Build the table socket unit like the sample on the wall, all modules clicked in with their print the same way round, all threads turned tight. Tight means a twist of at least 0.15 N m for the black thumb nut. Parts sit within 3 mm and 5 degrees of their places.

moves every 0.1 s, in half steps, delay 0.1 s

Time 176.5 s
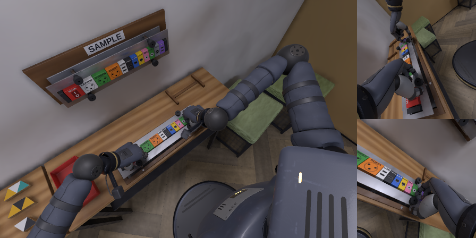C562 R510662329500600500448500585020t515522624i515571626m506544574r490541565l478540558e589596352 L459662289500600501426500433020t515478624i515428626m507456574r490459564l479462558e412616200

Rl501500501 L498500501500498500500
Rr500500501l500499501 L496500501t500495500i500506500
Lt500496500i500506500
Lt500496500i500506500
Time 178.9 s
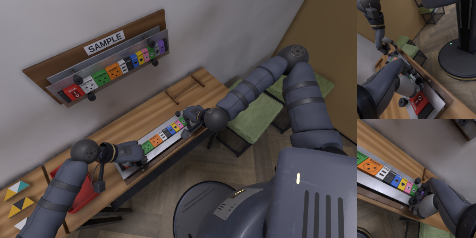C562 R510662329500600500448500585020t515522624i515571626m506543574r490540566l478539560e589596352 L458662289500600500405500470010t520471624i515436625m507455563r490459557l478458551e412617210

Lt501503500i500496500
Lt500505500i500494500m500501501r500500501l500501501
Lt497506500m500501505r500502503l500502504
Lt496504500m500501506r500501506l500501503
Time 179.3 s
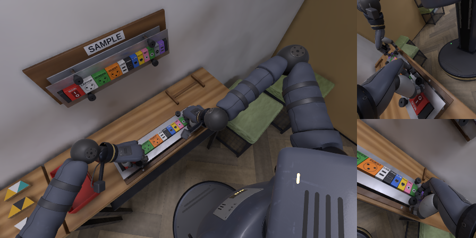C562 R510662329500600500448500585020t515522624i515571626m506543574r490540566l478539560e589596352 L458662289500600500404500470017t520476624i515430626m507456564r490460558l478460553e411617210

Lt496502500m499500507l501501505
Lt497501500m499500506
Lm500500505r500500502l501501504
Lm500500502r500500502l500500502
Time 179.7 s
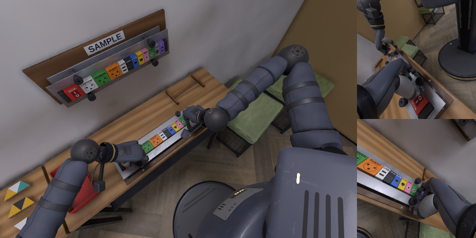C562 R510662329500600500448500585020t515522624i515571626m506543574r490540566l478539560e589596352 L458662289500600500405500470020t516478624i515429626m506456572r490460564l479461558e411617210

Lm500500502r500500502l500500502
Lr500500502
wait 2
R500498500t500494500i500506500 L500498500t500506500i500494500
Rt500489500i500511500 Lt500511500i500489500
R500498500 L500498500
